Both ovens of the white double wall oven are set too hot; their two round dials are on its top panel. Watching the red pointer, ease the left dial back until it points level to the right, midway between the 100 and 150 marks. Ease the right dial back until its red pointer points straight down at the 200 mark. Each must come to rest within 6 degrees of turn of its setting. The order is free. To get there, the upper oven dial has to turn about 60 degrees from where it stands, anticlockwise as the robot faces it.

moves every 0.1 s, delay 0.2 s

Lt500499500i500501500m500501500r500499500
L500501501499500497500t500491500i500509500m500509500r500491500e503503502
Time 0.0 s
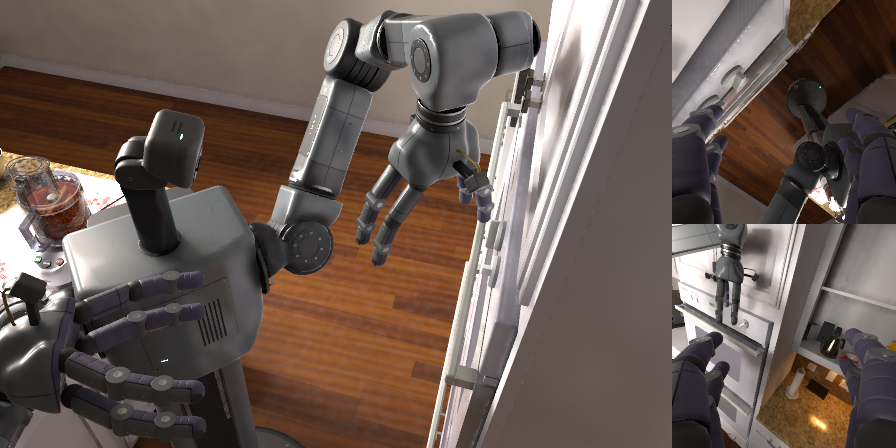C545 R458628337598513515518474405151t522413676i522587676m478587676r478413676e357716303 L527647401500600500411500454152t522588676i522412676m478412676r478588676e507633492

L499502501498500493500t500488500i500512500m500512500r500488500e508508506
L498503502497500489500t500489500i500511500m500511500r500489500e510511508
L498504502496500486500t500492500i500511500m500511500r500489500e510513510
L499504502496500484500t500495500i500511500m500511500r500489500e510515510
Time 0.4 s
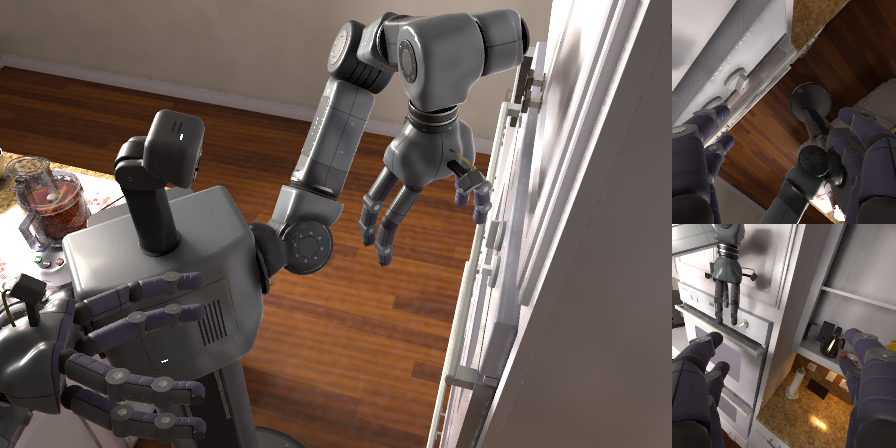C545 R458628337598513515518474405151t522413676i522587676m478587676r478413676e357716303 L527648401507600498411505454135t522577676i522423676m478423676r478577676e508634493

L499505502496500484500t500495500i500511500m500511500r500489500e510515509
L499505501496500484500t500494500i500511500m500511500r500489500e506514511
L500506501496501484500t500493500i500511500m500511500r500489500
L501507501496501484500t500492500i500511500m500511500r500489500
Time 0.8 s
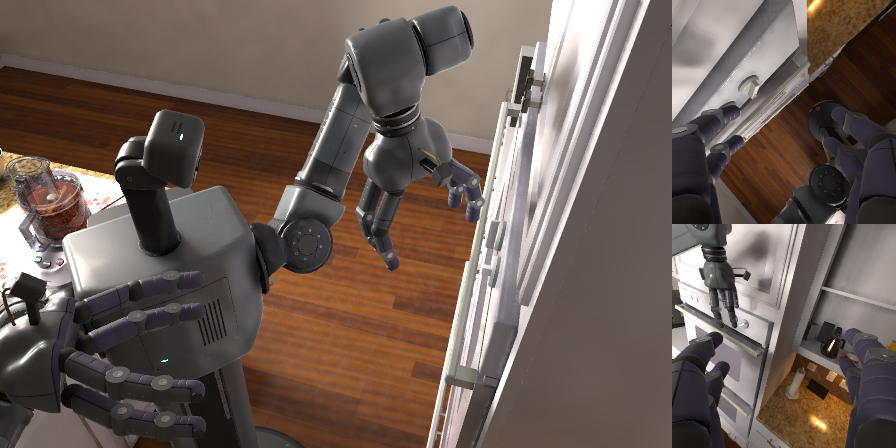C545 R458628337598513515518474405151t522413676i522587676m478587676r478413676e357716303 L528650401530595492415523453114t522569676i522436676m478436676r478564676e513641498

L501507502495501484500t500492500i500512500m500512500r500488500
L502508502496502484500t500491500i500512500m500512500r500488500
L504509501496502484500t500491500i500512500m500512500r500488500
L505510500496501484500t500491500i500512500m500512500r500488500
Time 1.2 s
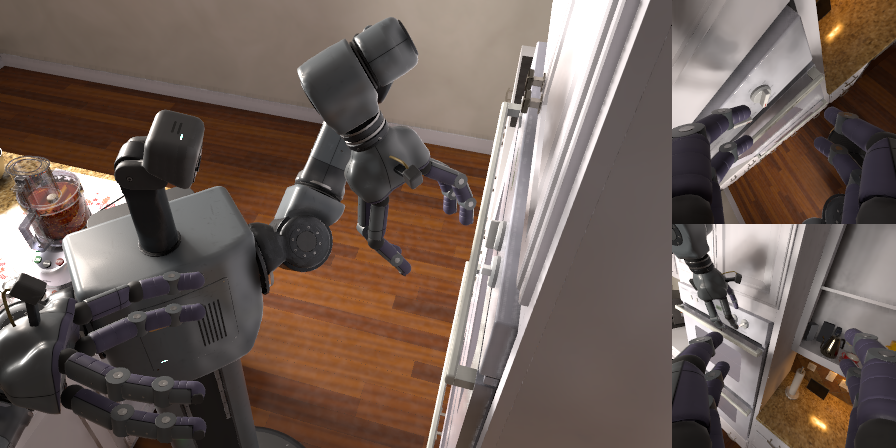C545 R458628337598513515518474405151t522413676i522587676m478587676r478413676e357716303 L529653402553584485422541452090t522559676i522450676m478450676r478550676e512646503

L507511500496501484500t500491500i500512500m500512500r500488500
L508513500496501484500t500489500i500505500m500505500r500495500
L508514500496501484500t500488500i500505500m500505500r500495500
L507513500496501486500t500488500
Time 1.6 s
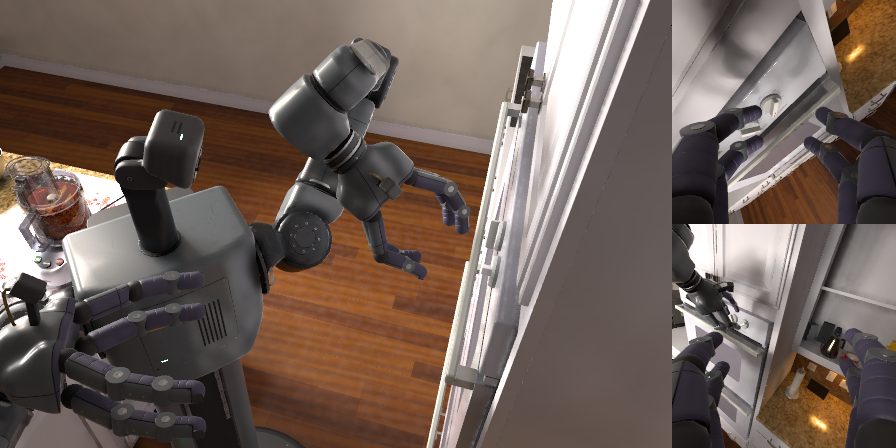C545 R458628337598513515518474405151t522413676i522587676m478587676r478413676e357716303 L533657401571567479433556451064t522547676i522464676m478464676r478536676e511653509

L505510500497501490500t500497499i500508498m500508498r500492498e499514509
L503505500499501494500t500490497i500518495m500518495r500482495
L501502500t500497500i500499500m500499500r500501500
hold
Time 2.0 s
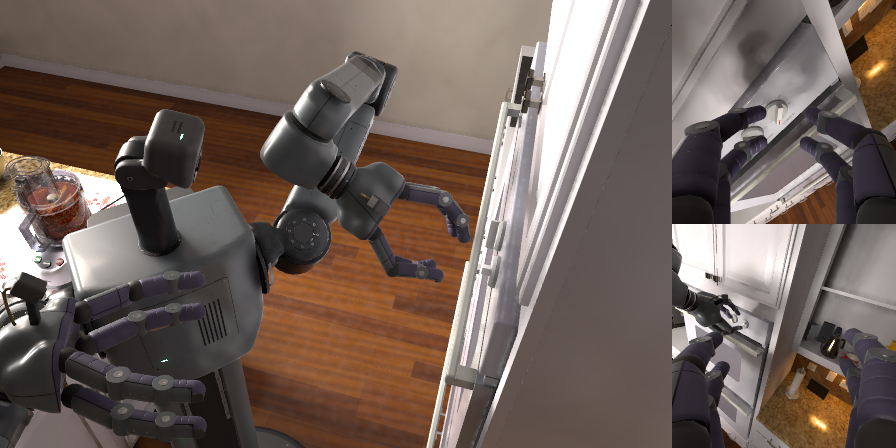C545 R458628337598513515518474405151t522413676i522587676m478587676r478413676e357716303 L536661401582552475443564449049t522536676i522468676m478468676r478532676e512660513

hold
hold
hold
R500502501 L500499500
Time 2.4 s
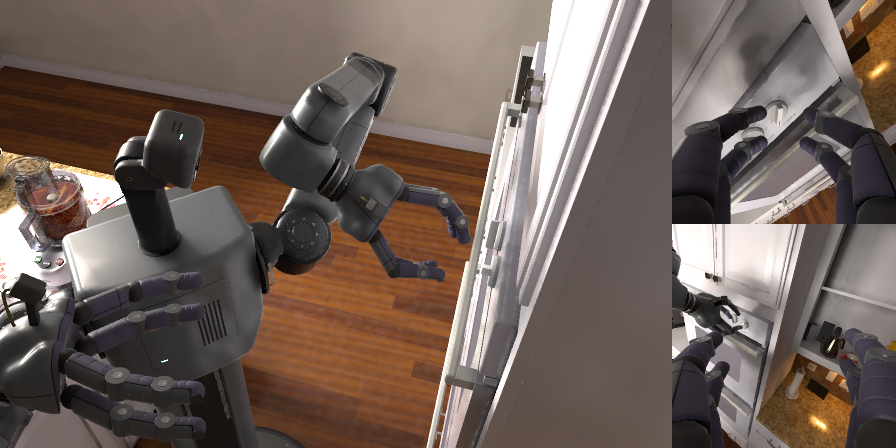C545 R458628337598513515518474405151t522413676i522587676m478587676r478413676e357716303 L536662401583551475444565449045t522533676i522468676m478468676r478532676e512661514

R500505500e500505500 Le499503499
R499507500e499506500
R499509499e501509500 Le498506499
R500510500e501511500 Le497506499
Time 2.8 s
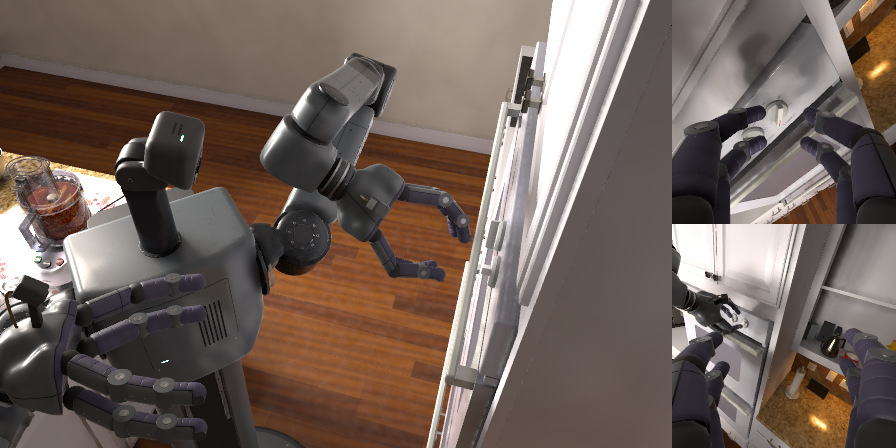C545 R458629337598513515518474405151t522413676i522587676m478587676r478413676e357717303 L536662401582551475444565449046t522533676i522467676m478467676r478533676e512661513

R501513500e501513500 Le496508499
R500514500e500515500 Le496509498
R500516500e500516500 Le496510498
R500518500e500518500 L500499500e496510497
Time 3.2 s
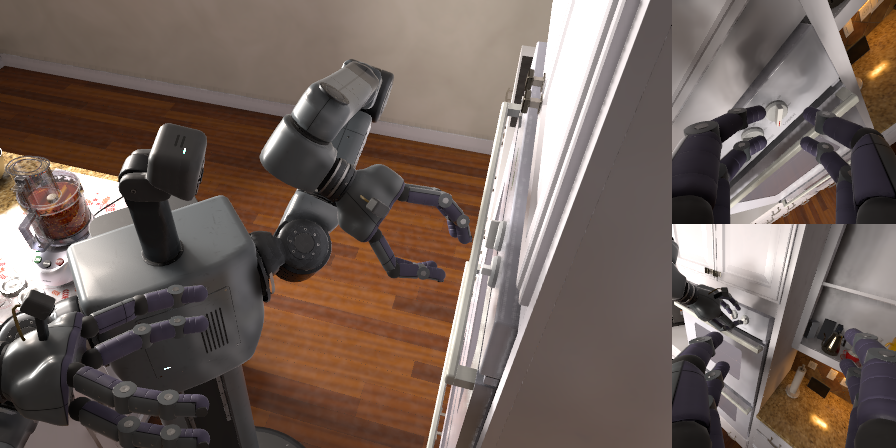C545 R458634337598513515518474405151t522413676i522587676m478587676r478413676e357722303 L536662401582551475444565449046t522533676i522467676m478467676r478533676e510664513

R500519500e500519500 Le496511497
R500520500e500520500 Le495512497
R500521500e500521500 Le494512497
R500521500e500521500 Le494512496
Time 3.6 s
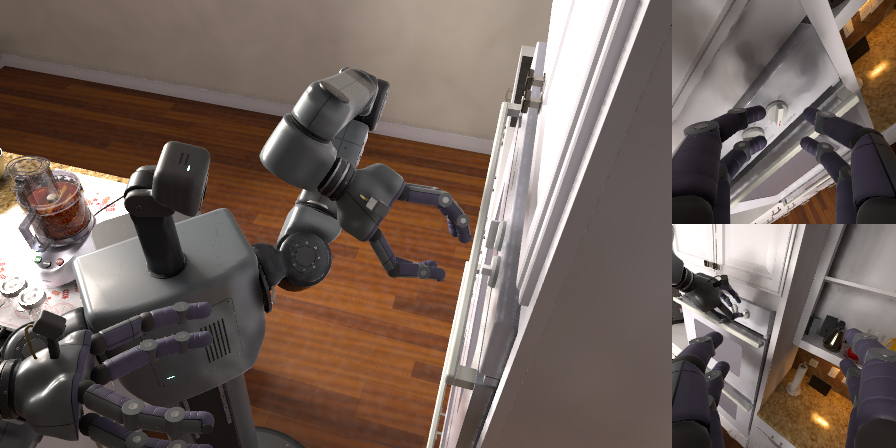C545 R458643337598513515518474405151t522413676i522587676m478587676r478413676e357730303 L536662401582551475444565449046t522533676i522467676m478467676r478533676e509669512

R499521501e500522500 Le495512496
R499522500e500522500 Le495512496
R500522500e500522500 Le495512496
R500521500e500521500 Le495512496
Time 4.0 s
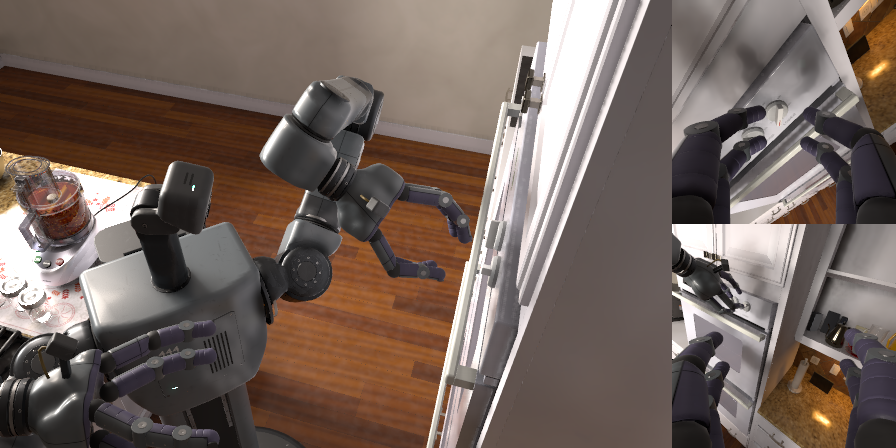C545 R458652337598513515518474405151t522413676i522587676m478587676r478413676e357739303 L536662401582551475444565449046t522533676i522467676m478467676r478533676e506674510

R500520500e500520500 Le494512496
R500520500e500520500 Le494512495
R500518500e501519499 Le495513495
R500517500e501517499 Le495512495
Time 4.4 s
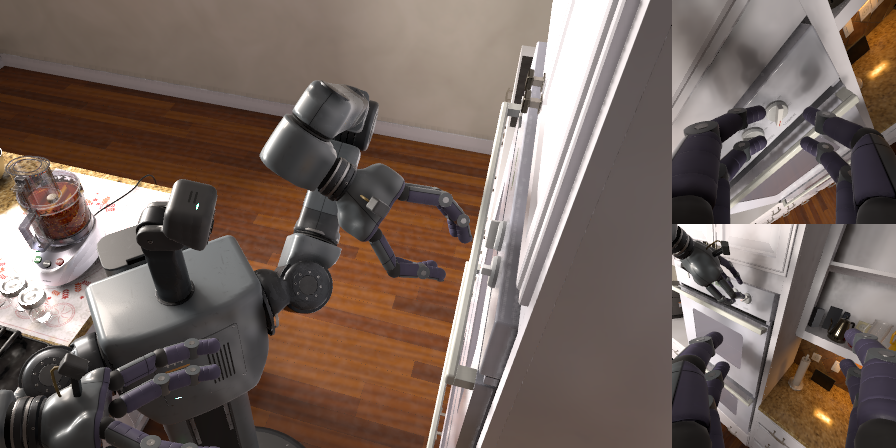C545 R458662337598513515518474405151t522413676i522587676m478587676r478413676e357749304 L536662401582551475444565449046t522533676i522467676m478467676r478533676e504679508

R500516500e501515500 Le496510496
R500514500e500514500 L500501500e496508497
R500512501e500512500 Le497507498
R500510501e500510500 Le498507498
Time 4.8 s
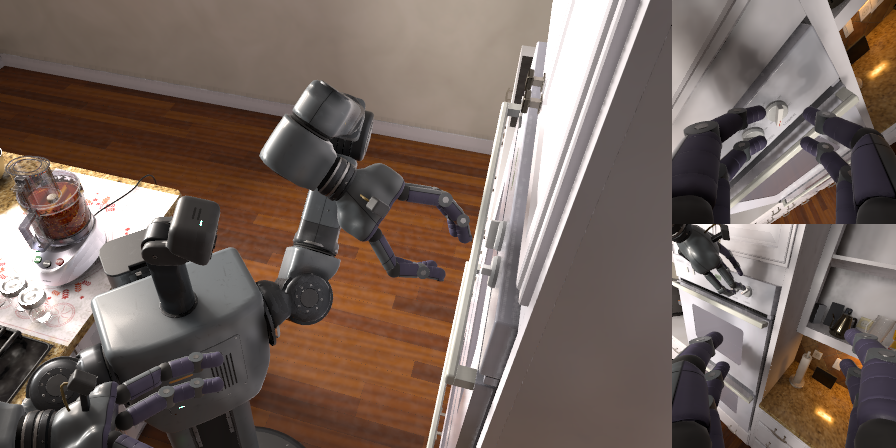C545 R458669337598513515518474405151t522413676i522587676m478587676r478413676e357756303 L536662401582551475444565449046t522533676i522467676m478467676r478533676e501684505

R500508500e500508500
R500506500e500506500
R500504500
hold
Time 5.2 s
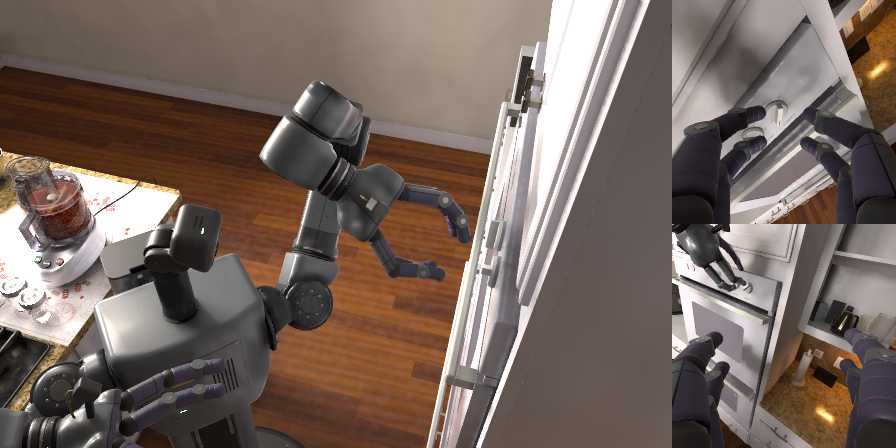C545 R458673337598513515518474405151t522413676i522587676m478587676r478413676e357761303 L536662401582551475444565449046t522533676i522467676m478467676r478533676e500686504

hold
hold
R500500500 L503505501498500495500t500495500i500505500m500505500r500494500e511509504
L507509501497500489500i500510500m500510500r500490500e521517507
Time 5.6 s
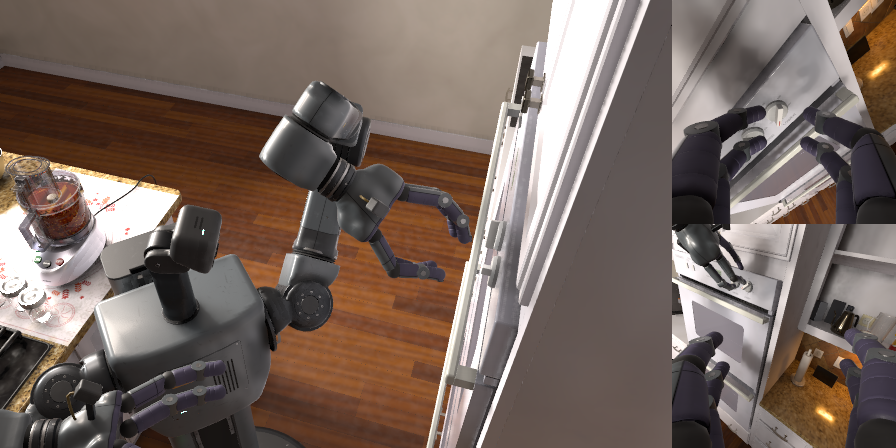C545 R458674337598513515518474405151t522413676i522587676m478587676r478413676e357762303 L536662401582551475444565449046t522533676i522467676m478467676r478533676e500687504

L510512502496500486500t500495500i500505500m500505500r500495500e519523511
L512513502495501485500t500495500i500505500m500505500r500495500
L513513502495501484500t500499500i500501500m500501500r500499500
L513513501496500484500t500493498i500511497m500511497r500489497
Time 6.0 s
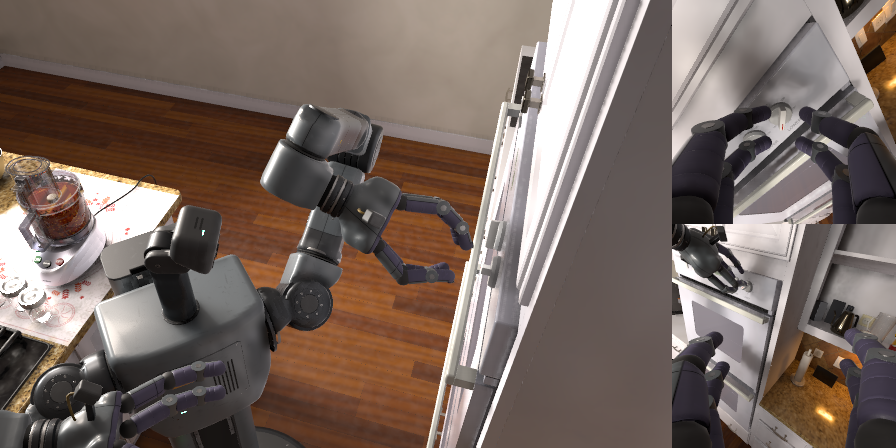C545 R458674337598513515518474405151t522413676i522587676m478587676r478413676e357762303 L539665401589538473454570446035t522528676i522474676m478474676r478525676e506693507

L514513500496500485500t500498500i500502500m500502500r500499500
L514512499497500486500t500493498i500508498m500508498r500492498
L513508498498500490500t500501501i500497502m500497502r500504502
L509505499499500495500i500497501m500497501r500503501
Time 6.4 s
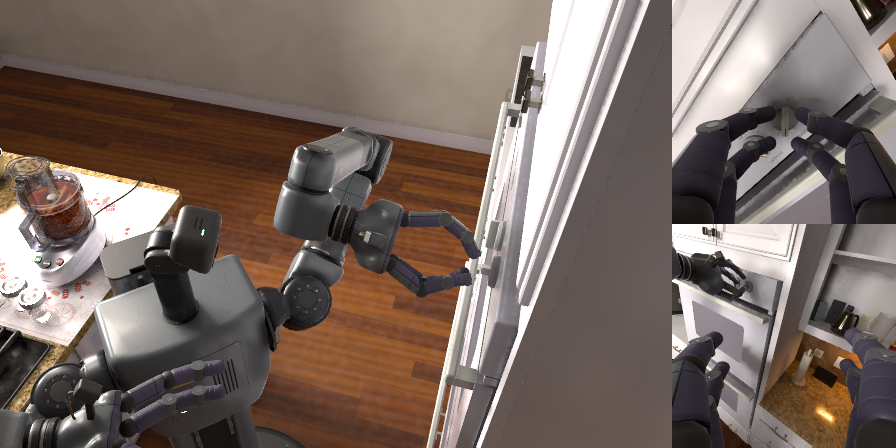C545 R458674337598513515518474405151t522413676i522587676m478587676r478413676e357762303 L545669402595514470471575441023t522522675i522481674m478481674r478519674e512705512

L504502499
L500500500
L499500500500500500500
hold
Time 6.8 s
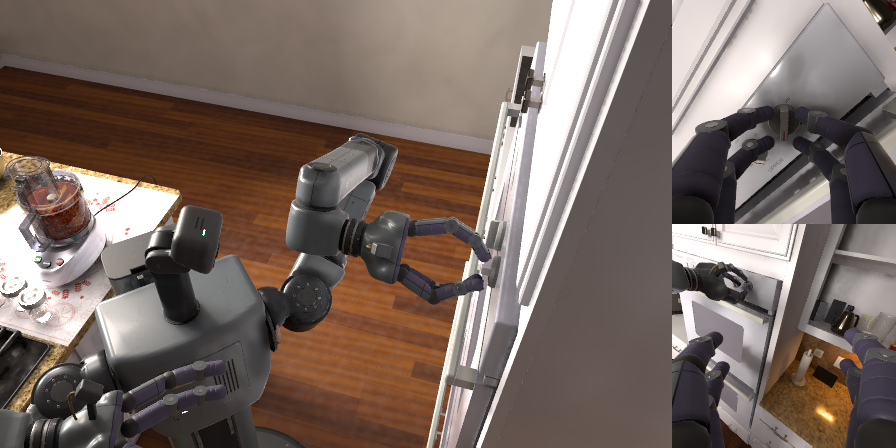C545 R458674337598513515518474405151t522413676i522587676m478587676r478413676e357762303 L549671401595504470478577440026t522523676i522478676m478478676r478522676e515711514

Lt500496500i500504500m500504500r500496500
L502500500t500495500i500505500m500505500r500495500
L503500499499500501500t500495500
L503500498t500495500i500505500m500505500r500495500
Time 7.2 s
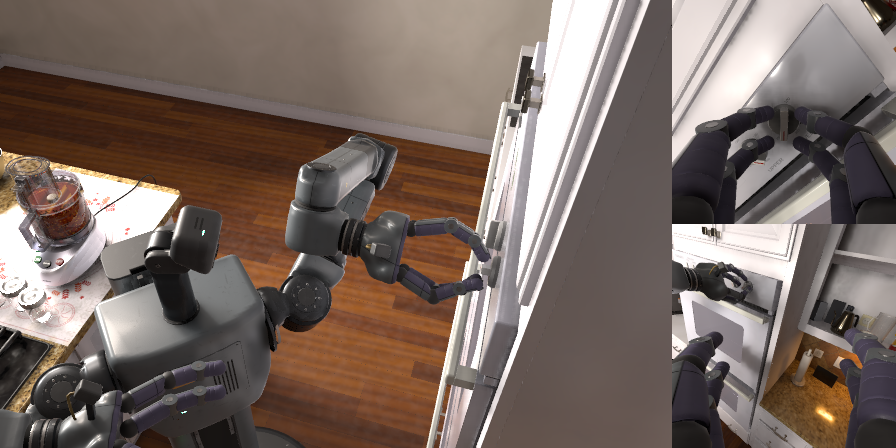C545 R458674337598513515518474405151t522413676i522587676m478587676r478413676e357762303 L549671401595503470478577440023t522521676i522479676m478479676r478521676e515711514

L503500498499499500500t500495500i500505500m500505500r500495500
Lt500495500i500505500m500505500r500495500
Lt500498500i500505500m500505500r500495500
L503500499t500500499i500505500m500501500r500495500
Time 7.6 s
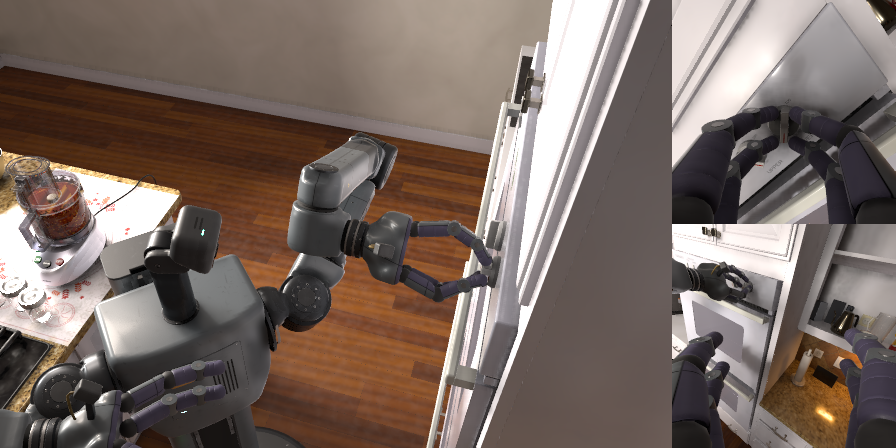C545 R457674337598513515518474405151t522413676i522587676m478587676r478413676e357762303 L550671401596503471478576438012t522515676i522484676m478485676r478515676e515710513

Lt500495498i500505498m500506498r500494498
Lt500485494i500517492m500519491r500481491
L503501499t500476489i500529484m500530484r500469483
Lt500475487i500532481m500534480r500466480
L502500500499500501500
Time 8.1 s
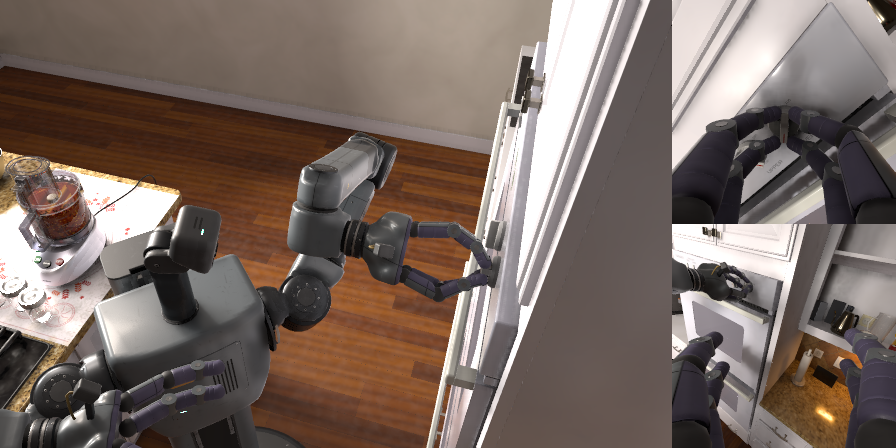C545 R457674337598513515518474405151t522413676i522587676m478587676r478413676e357762303 L550671400596503471478576438006t522513676i522488675m478487676r478512676e515710513

L502500500496500502500i500532482r500468481
L502500500492500503500
L502500500488500504500
L502500500485500505500
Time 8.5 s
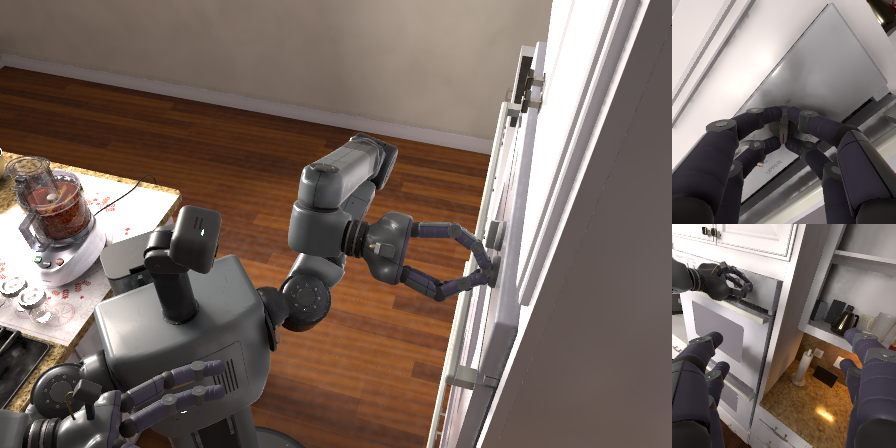C545 R457674337598513515518474405151t522413676i522587676m478587676r478413676e357762303 L550671400595504470477574437004t522512675i522489675m478488675r478511675e516710513

L502500500484499505500
L502500500483499505500
L502500500483500505500
L502500500483500506500
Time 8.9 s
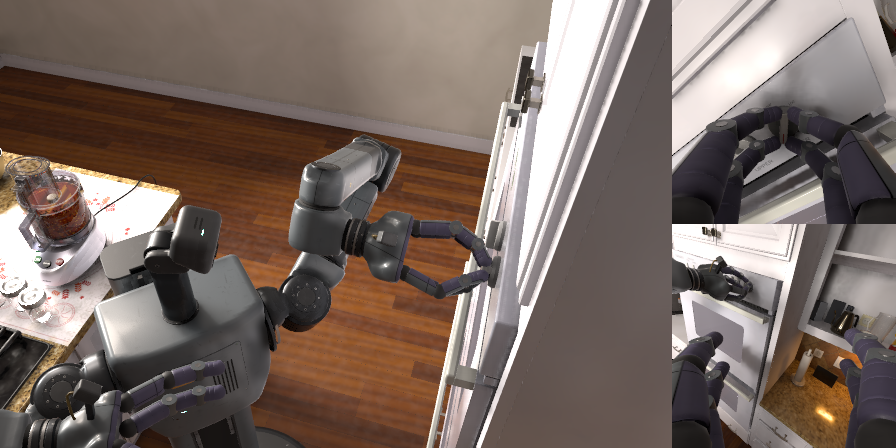C545 R458674337598513515518474405151t522413676i522587676m478587676r478413676e357762303 L550671400595504469473559424004t522512675i522489675m478488675r478511675e517711513

L502500500483499506500
L502500500483499505500
L502500500483500505500
L502500500483500506500
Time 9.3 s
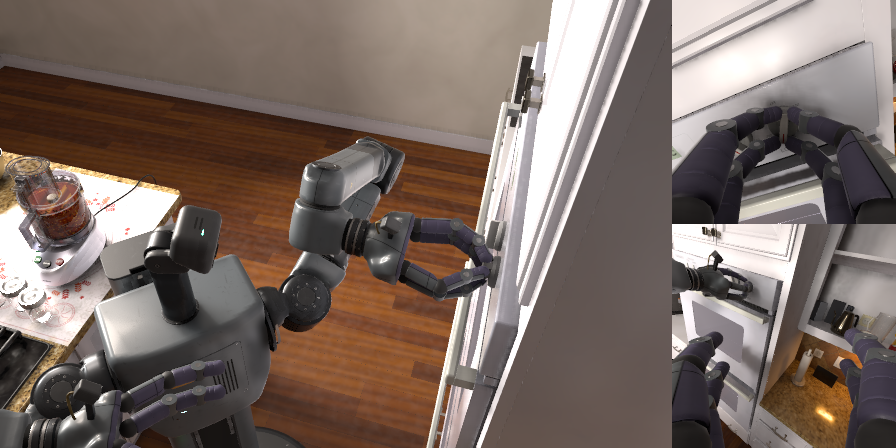C545 R458674337598513515518474405151t522413676i522587676m478587676r478413676e357762303 L550671400595504469469536412004t522512675i522489675m478488675r478511675e519713512

L502500500483500506500
L502500500484499505500
L502500500487499504500
L502500500491500503500
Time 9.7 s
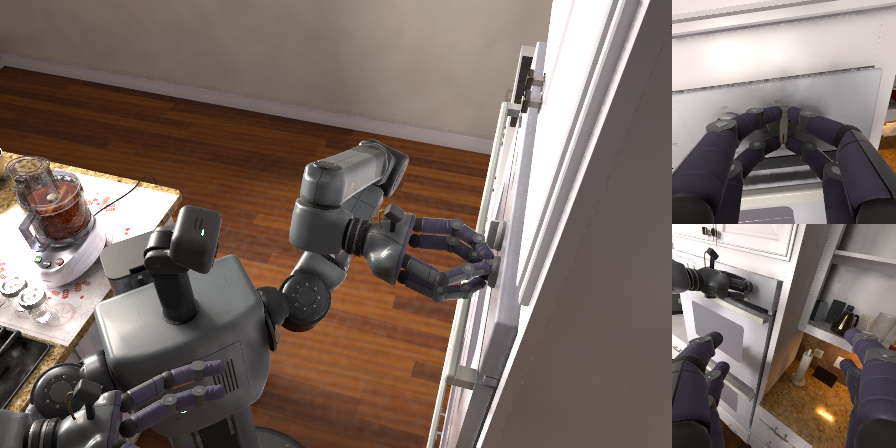C545 R457674337598513515518474405151t522413676i522587676m478587676r478413676e357762303 L550671400594503467467511406004t522512675i522489675m478488675r478511675e522714512

L502500501495500502500
hold
hold
hold
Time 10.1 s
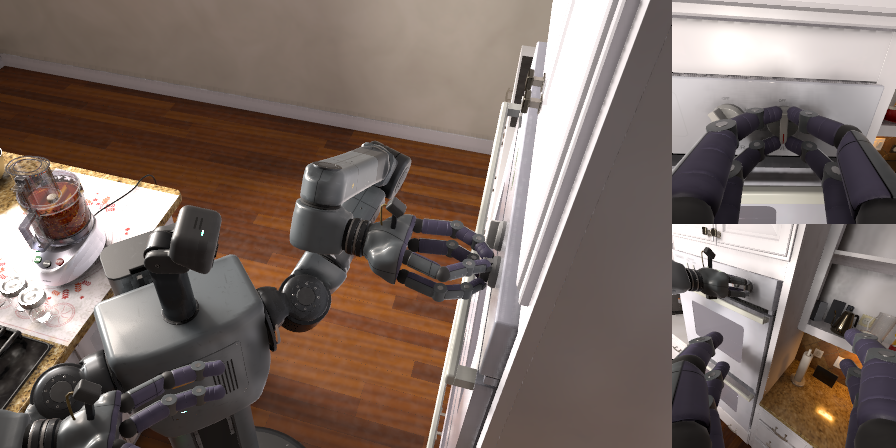C545 R457674337598513515518474405151t522413676i522587676m478587676r478413676e357762303 L550671400594503467467498406004t522512675i522489675m478488675r478511675e523715511

L501500501t500488495i500517493m500518492r500483492
L500500501t500499500i500501500m500501500r500499500
L497500502t500501500i500499500m500499500r500501500
L493500504498500501500t500502500i500497500m500498500r500502500
L489500510495500501500t500503499i500497499m500497499r500503499
L488500517491499502500t500507499i500492500m500492500r500508499
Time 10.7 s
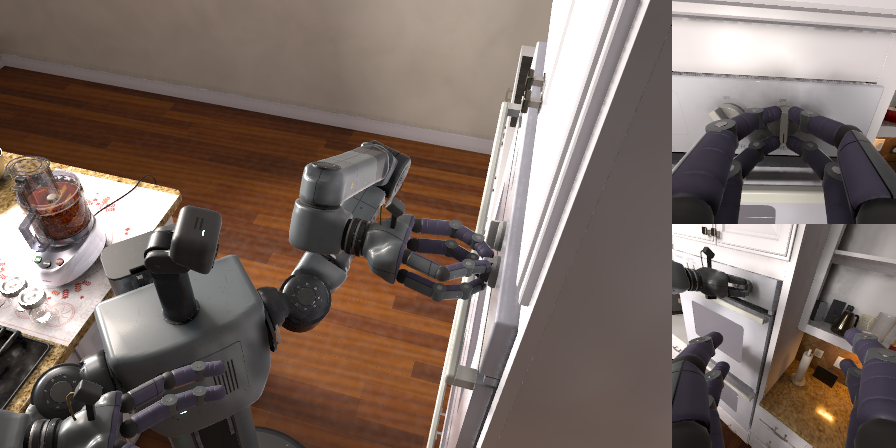C545 R458674337598513515518474405151t522413676i522587676m478587676r478413676e357762303 L550671400595503467468497405007t522513676i522488675m478486676r478512676e522715511

L495499523487498504500t500509499i500491500m500491500r500510500
L504500525484498505500t500507500i500492501
L509501524483498505500
L509501523483498505500e500525507
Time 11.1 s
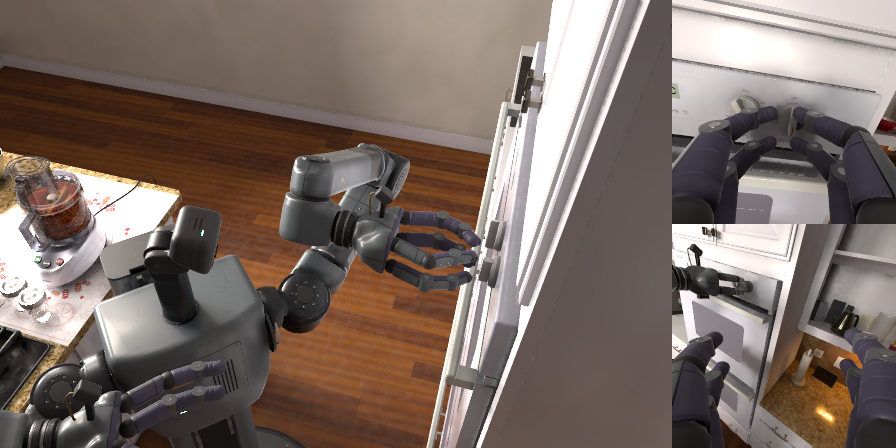C545 R457674337598513515518474405151t522413676i522587676m478587676r478413676e357762303 L546671407595502468469484406022t522521675i522481675m478479676r478520675e523720513

L510500522484498506500e489521512
L510499520485498505500e490519510
L510499512491498503500e497513505
L511501501
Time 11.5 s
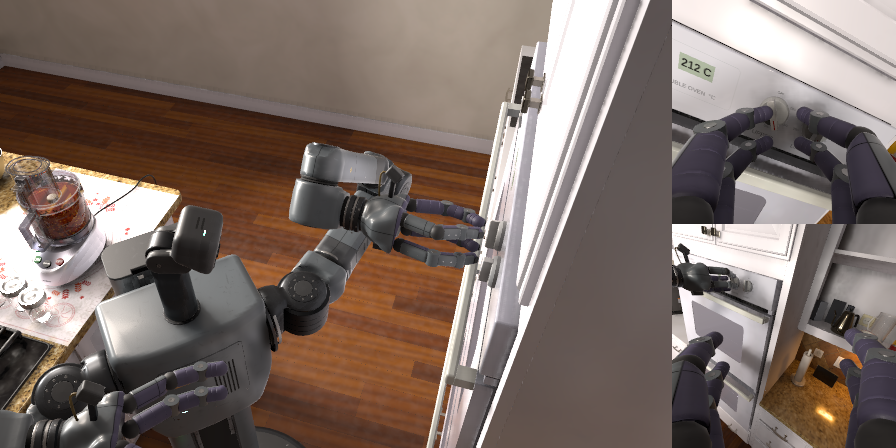C545 R458674337598513515518474405151t522413676i522587676m478587676r478413676e357762303 L551672417595502470473458413029t522524675i522476676m478476675r478524676e523731516

L508501497
L503500498500500500500
hold
hold
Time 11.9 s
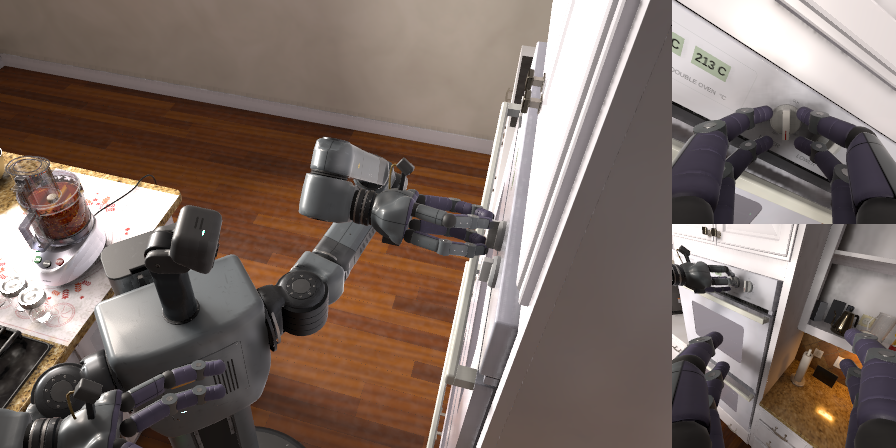C545 R458674337598513515518474405151t522413676i522587676m478587676r478413676e357762303 L555672420596502471476450417029t522524675i522476676m478476675r478524676e523735517

hold
hold
L502500498500499500500t500496500i500504500m500504500r500496500
L503499497
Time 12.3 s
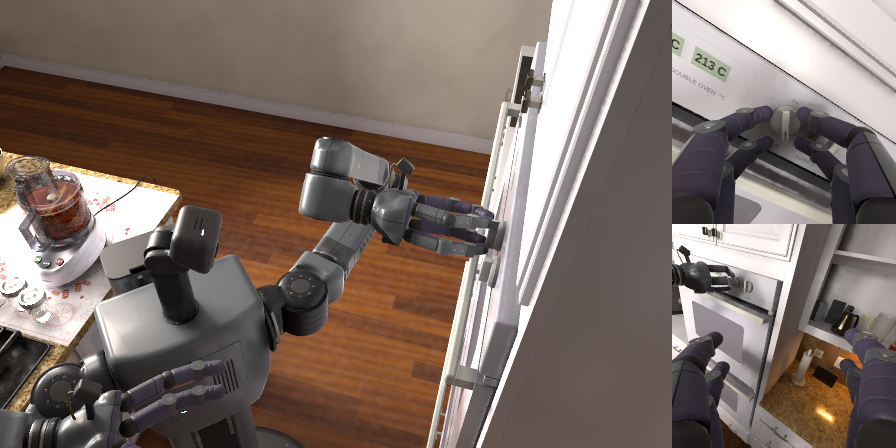C545 R458674337598513515518474405151t522413676i522587676m478587676r478413676e357762303 L554671420596502471476450417029t522524675i522476676m478476675r478524676e523735517

L503499497500499500500t500496500i500505500r500496500
L503499498500499500500t500496500i500505500m500504500r500496500
L503500499t500496500i500505500m500504500r500496500
L502500500t500496500i500505500m500504500r500496500
